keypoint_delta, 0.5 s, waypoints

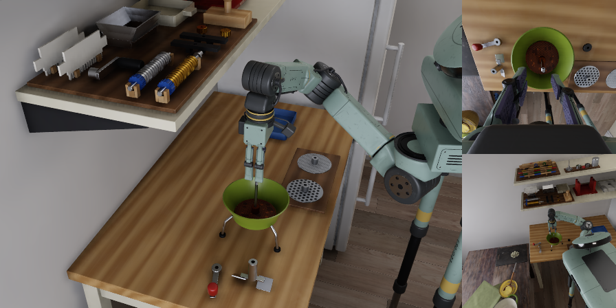R 67 717 962, 0 100 -1, 32 1 95, 44. Base. Camera 945, 0 57 82, 100 0 0

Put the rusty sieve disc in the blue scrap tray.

R500506509501501503501500503 B500500500
